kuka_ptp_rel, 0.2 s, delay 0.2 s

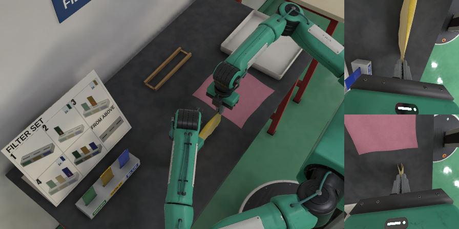R joints 101 13 -91 100 -80 90 -2, 502 47 135, 0 -1 -100, -100 2 0, 3. L joints 82 57 -69 118 93 -105 -30, 502 274 134, 1 0 -100, -100 2 -1, 3. Torso joints 561. Base. Camera 185 780 1267, 33 -45 -83, -81 -59 0

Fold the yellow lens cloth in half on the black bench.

R: PTP_REL {A1 -2.07, A2 -0.14, A3 -1.60, A4 -2.38, A5 -2.32, A6 -1.36, A7 -2.39}
R: GRIP(4.9)
L: PTP_REL {A1 -2.22, A2 -1.29, A3 -1.21, A4 -2.87, A5 -3.27, A6 1.97, A7 -2.11}
L: GRIP(5.2)
